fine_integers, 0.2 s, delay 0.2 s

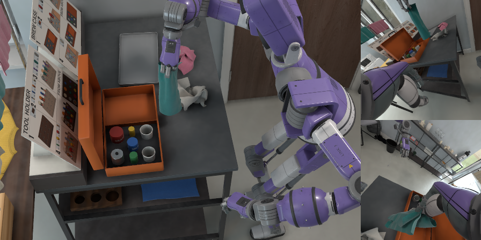R 448 -116 1127, 7 -19 -98, 26 95 -16, 0, tips 6 53 120, 21 44 123, 4 67 124, -12 54 121. L 282 368 902, 6 -7 -100, -64 77 -9, 30, tips 15 -24 125, 21 -69 125, 4 -69 125, -12 -70 122. Base. Camera 551 1104 2507, -6 -58 -81, -99 13 -2
44770,-11556,112716,3907,30156,-2692,0,552,5320,12028,2079,4413,12335,420,6719,12446,-1209,5433,12129,28247,36767,90242,-10557,29210,-1285,3042,1499,-2387,12465,2078,-6915,12525,386,-6944,12519,-1222,-7003,12202,0,0,0

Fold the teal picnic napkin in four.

46483,-13783,112805,-186,29274,-3794,0,1762,7171,11165,1909,3278,11762,428,6209,12303,-1205,5465,12121,28267,36784,90228,-10557,29212,-1286,3045,1491,-2364,12444,2063,-6955,12507,372,-6955,12524,-1218,-6954,12199,3,-5,1
